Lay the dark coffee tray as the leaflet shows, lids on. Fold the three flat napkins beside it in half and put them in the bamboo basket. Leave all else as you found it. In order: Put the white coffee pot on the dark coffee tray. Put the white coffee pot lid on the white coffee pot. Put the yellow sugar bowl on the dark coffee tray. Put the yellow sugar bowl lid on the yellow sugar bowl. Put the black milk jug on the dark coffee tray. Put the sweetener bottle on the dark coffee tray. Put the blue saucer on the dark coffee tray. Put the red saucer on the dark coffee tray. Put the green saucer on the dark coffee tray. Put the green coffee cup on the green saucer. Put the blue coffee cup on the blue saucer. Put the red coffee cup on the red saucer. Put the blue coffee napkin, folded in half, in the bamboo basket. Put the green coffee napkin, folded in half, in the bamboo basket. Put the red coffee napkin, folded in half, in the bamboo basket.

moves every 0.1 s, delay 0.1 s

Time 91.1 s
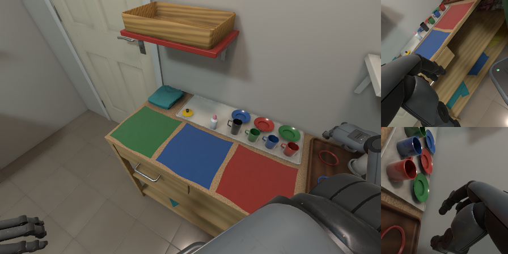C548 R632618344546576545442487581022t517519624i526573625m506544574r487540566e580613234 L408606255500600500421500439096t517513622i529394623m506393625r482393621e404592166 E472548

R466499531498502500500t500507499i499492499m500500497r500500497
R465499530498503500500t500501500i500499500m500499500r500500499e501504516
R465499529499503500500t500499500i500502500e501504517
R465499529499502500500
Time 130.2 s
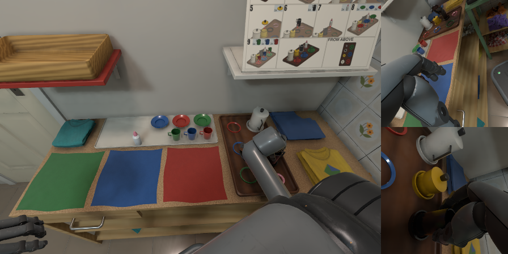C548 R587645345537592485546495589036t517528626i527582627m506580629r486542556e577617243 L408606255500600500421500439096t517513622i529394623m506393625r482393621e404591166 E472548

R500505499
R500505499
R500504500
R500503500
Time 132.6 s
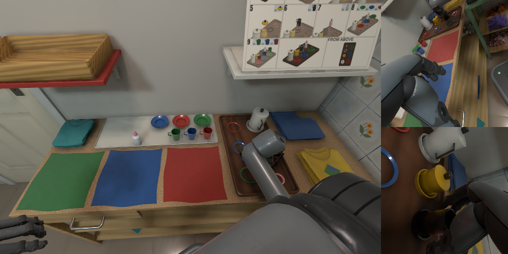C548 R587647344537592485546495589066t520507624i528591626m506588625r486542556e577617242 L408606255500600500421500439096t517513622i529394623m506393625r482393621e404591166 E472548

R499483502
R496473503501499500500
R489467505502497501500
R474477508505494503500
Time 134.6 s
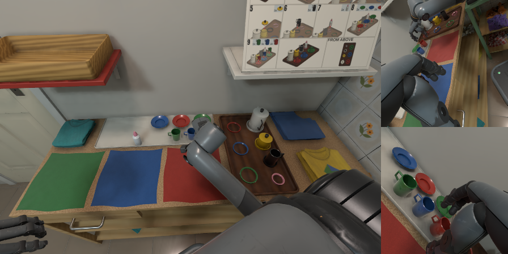C548 R508633360512596525473479594066t520507624i528591626m506588625r486542556e567623262 L408606255500600500421500439096t517513622i529394623m506393625r482393621e404591166 E472548

R457500504497484501500
R456499504497484500500
R455499504497483500500
R455499504496483501500
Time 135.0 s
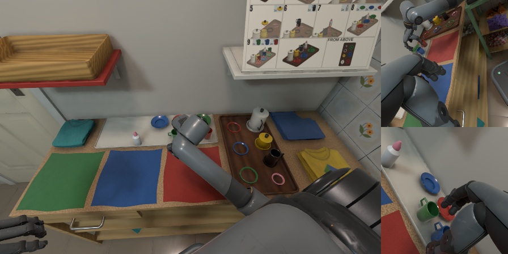C548 R489633362507597522451484586066t520507624i528591626m506588625r486542556e561623273 L408606255500600500421499439096t517513622i529394623m506393625r482393621e404591166 E472548

R454499505497483501500
R454498506498484503500
R454497508498484505500
R454496510498485508500
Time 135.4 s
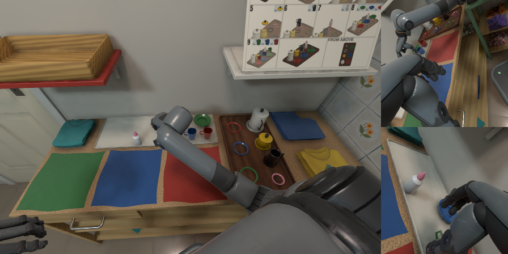C548 R468633364500598519432486572066t520507624i528591626m506588625r486542556e553622285 L408606255500600500421499439096t517513622i529394623m506393625r482393621e404591166 E472548

R456496512499486510500
R459497512499487510500
R461498511499488510500
R466503508500492507500
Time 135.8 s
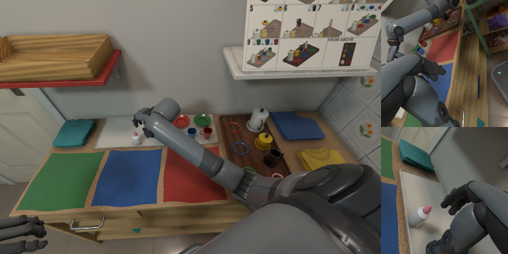C548 R447631369482597514419477554066t520507624i528591626m506588625r486542556e542617297 L408606255500600500421499439096t517513622i529394623m506393625r482393621e404591166 E472548

R473508504500496504500
R480510500
R487508499
hold
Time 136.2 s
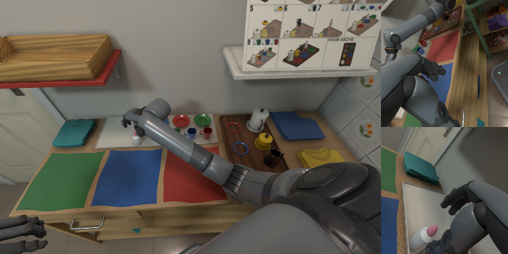C548 R438635370479597513418475551066t520507624i528591626m506588625r486542556e537615299 L408606255500600500421500439096t517513622i529394623m506393625r482393621e404591166 E472548

R499501500
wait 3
Rt500498500i500502500m500501500
Rt499492500i501507499m500506500r500499502
Rt498489500i501512498m500513500r500499505
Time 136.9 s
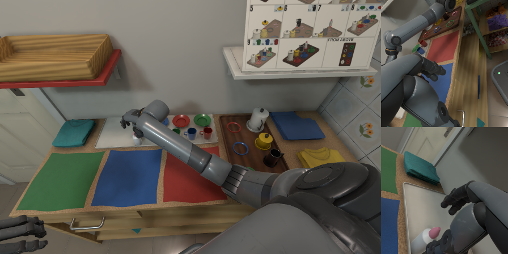C548 R437635370478597514418474551067t520506624i528592626m506588625r486542556e536615298 L408606255500600500421500439096t517513622i529394623m506393625r482393621e404591166 E472548

Rt498486499i501513498m500516500r500499505
Rm500514500r500499505
Rt499491498r500500506
Rr500499505
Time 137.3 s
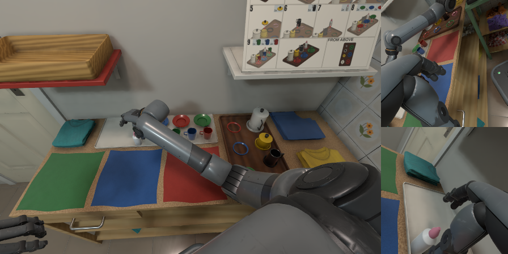C548 R437635370478597514418474551096t517490623i529606623m506607625r487541563e536615298 L408606255500600500421500439096t517513622i529394623m506393625r482393621e404591166 E472548

hold
hold
Rt500502501i500498501m500497500
R500502500t500508502i499492502m500491500e504499504
R500504501t500512501i499489501m500488499e506498506
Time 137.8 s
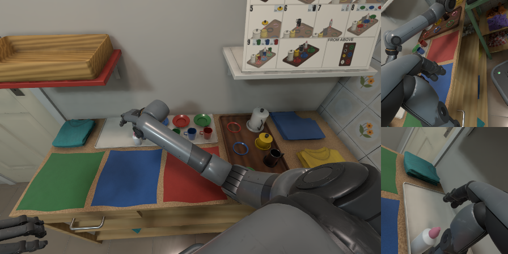C548 R437635370478597514418474551096t517487622i529606624m506607625r487540566e536615298 L408606255500600500421500439096t517513622i529394623m506393625r482393621e404591166 E472548

R500506501t500513501i499488500m500489499e505498504
R500506501i499490500m500489500e504499502
R500506500i499489500m500487501e504500501
R500505500i500495500m500495500e503500501
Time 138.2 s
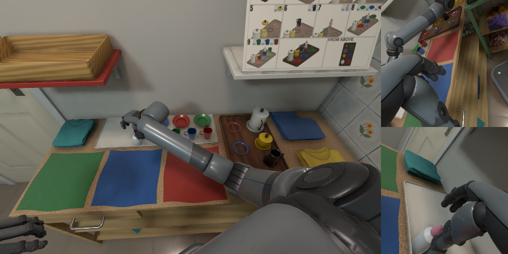C548 R437638370478597514418474551072t517503626i528590625m506591624r487540566e539614300 L408606255500600500421500439096t517513622i529394623m506393625r482393621e404591166 E472548

R500505500501501500500t500502498i500497500m500495500e502500500
R500506501t500505500i500501500m500499500e501501498
R500507500t500503501i500497500m500495500
R500505500t499501500i500499500m500498500
